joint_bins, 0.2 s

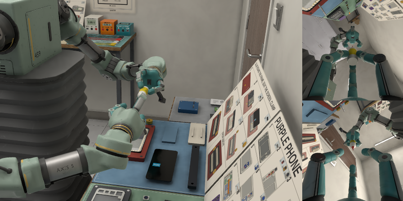R joints 27 50 -37 103 -56 66 48, 426 -118 185, 1 100 0, -50 0 86, 52, tips 0 -34 147, 29 17 147, -30 17 147. L joints 26 34 -34 108 -77 62 7, 426 16 185, 0 -100 0, 100 0 0, 22, tips 0 19 146, 16 -9 147, -17 -9 147. Torso joints 415. Base. Camera 610 -965 583, -15 91 -40, 99 17 2

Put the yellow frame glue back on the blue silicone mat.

131 122 123 133 123 117 138 93 128 128 128 128 128 128 128 128 128 128 128 128 128 128 128 128 13 128 128 128 128 128 128 128 128 128 128 128 128 128
